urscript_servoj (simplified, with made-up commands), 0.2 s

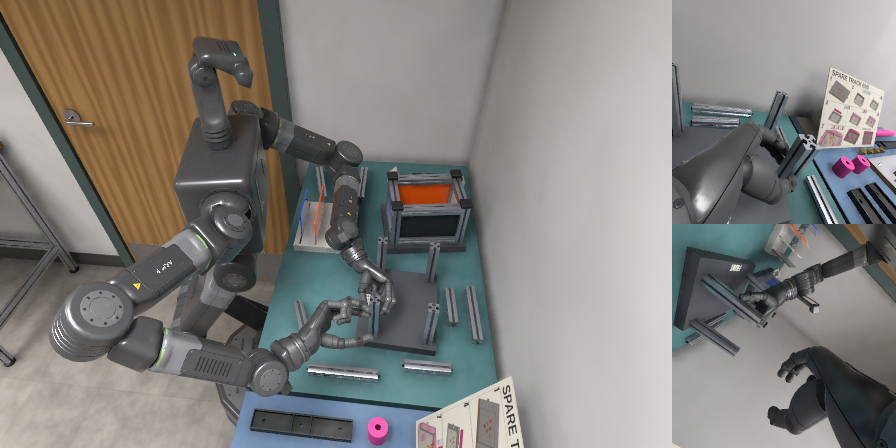R joints 51 126 -93 131 -136 -48 119, 299 -401 1130, 100 -4 0, 4 100 -1, 43, tips 15 17 124, 24 75 125, 6 76 125, -10 40 66, -22 39 59. L joints 61 5 -95 102 4 -44 134, 340 -262 968, -16 -84 -52, -98 19 -1, 20, tips 15 -28 124, 24 -63 125, 7 -64 125, -10 -43 56, -22 -41 50. Torso joints 356. Base. Camera 236 -886 1904, 2 71 -70, 100 -5 -3
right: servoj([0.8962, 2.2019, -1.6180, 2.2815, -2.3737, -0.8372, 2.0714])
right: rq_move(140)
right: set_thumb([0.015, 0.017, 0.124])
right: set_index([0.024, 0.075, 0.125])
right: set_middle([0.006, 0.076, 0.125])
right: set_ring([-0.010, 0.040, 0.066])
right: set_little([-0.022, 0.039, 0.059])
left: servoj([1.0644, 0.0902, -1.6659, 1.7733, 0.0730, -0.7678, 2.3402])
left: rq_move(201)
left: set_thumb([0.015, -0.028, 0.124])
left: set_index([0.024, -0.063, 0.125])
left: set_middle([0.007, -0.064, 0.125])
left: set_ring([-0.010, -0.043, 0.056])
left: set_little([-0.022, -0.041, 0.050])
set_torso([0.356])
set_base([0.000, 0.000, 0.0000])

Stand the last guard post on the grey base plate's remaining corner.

right: servoj([0.8966, 2.2023, -1.6173, 2.2833, -2.3730, -0.8356, 2.0707])
right: set_little([-0.021, 0.039, 0.059])
left: servoj([1.0681, 0.1004, -1.6656, 1.7837, 0.0801, -0.7702, 2.3373])
left: rq_move(197)
left: set_thumb([0.015, -0.027, 0.124])
left: set_index([0.024, -0.064, 0.125])
left: set_ring([-0.010, -0.043, 0.055])
left: set_little([-0.021, -0.041, 0.051])
set_base([0.000, 0.000, 0.0003])
